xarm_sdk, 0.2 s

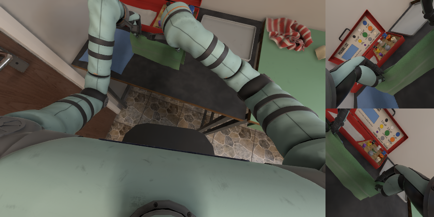R 480 4 143, -1 1 -100, 98 -21 -1, 1, tips 11 39 101, 19 48 106, 4 55 105. L 531 179 145, 0 0 -100, -98 21 0, 0, tips 11 -39 102, 18 -46 106, 3 -54 104. Base. Head 8 66. Camera 103 5 549, 30 6 -95, 14 -99 -2
right.set_servo_cartesian([480.5, 3.6, 143.0, -179.4, -0.3, 77.8])
right.set_gripper_position(6)
right.move_thumb(10.9, 38.7, 101.3)
right.move_index(18.5, 48.4, 105.7)
right.move_middle(3.9, 55.3, 105.2)
left.set_servo_cartesian([530.7, 179.2, 145.3, 179.8, 0.2, -102.2])
left.set_gripper_position(0)
left.move_thumb(10.6, -38.6, 102.5)
left.move_index(17.9, -45.6, 106.0)
left.move_middle(2.8, -53.5, 103.9)
base.move(0.0, 0.0, 0.0)
head.move(8.0, 66.0)

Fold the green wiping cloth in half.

right.set_servo_cartesian([482.9, 4.5, 141.6, -179.3, -0.1, 77.8])
right.set_gripper_position(0)
right.move_thumb(16.4, 61.0, 88.8)
right.move_index(15.9, 25.6, 94.1)
right.move_middle(4.0, 44.6, 100.8)
left.set_servo_cartesian([533.5, 180.5, 143.4, 179.6, 0.0, -102.2])
left.move_thumb(16.8, -64.7, 87.3)
left.move_index(15.7, -21.5, 93.1)
left.move_middle(3.3, -45.9, 101.0)
base.move(22.1, 18.5, 0.1)
